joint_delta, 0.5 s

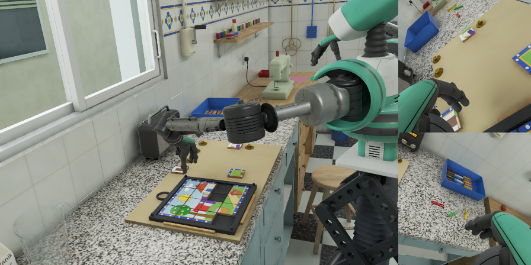R joints 92 100 -44 144 -80 90 -134, 295 -280 332, 0 -1 -100, 100 0 0, 96, tips 15 -12 123, 21 106 124, 4 106 125, -13 107 122, -28 104 102. L joints 90 68 -100 77 129 -61 -73, 508 355 72, 0 -2 -100, -38 92 -2, 63, tips 15 -8 124, 24 -86 125, 6 -86 125, -10 -40 66, -22 -39 59. Torso joints 318. Base. Camera -341 1153 638, 66 -67 -36, -73 -68 -8

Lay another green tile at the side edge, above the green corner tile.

R500500501500501500500500 L464302522252519479463500t500500500i500500500m500501500r500500500l500500500 B500500500
